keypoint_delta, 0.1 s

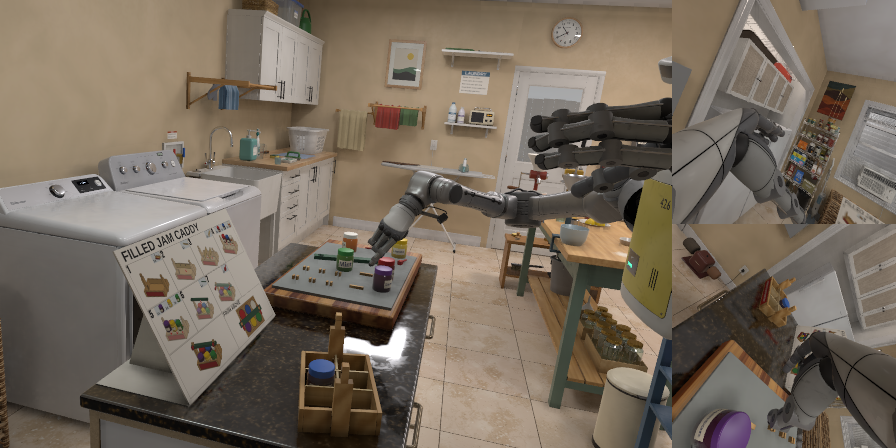R 143 377 1248, -42 89 17, -39 -1 -92, 40, tips 12 12 134, 16 89 135, 7 47 80, -11 43 71. L 221 30 468, -76 34 56, 65 40 64, 104, tips 9 10 133, 25 -112 135, 6 -113 135, -11 -113 131. Base. Camera 1465, 2 23 97, 100 -9 0

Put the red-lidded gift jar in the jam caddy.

R511500553518504506506504502t500499500i499501500m500500500r500500500 L500500500500500500500500500 B500500500
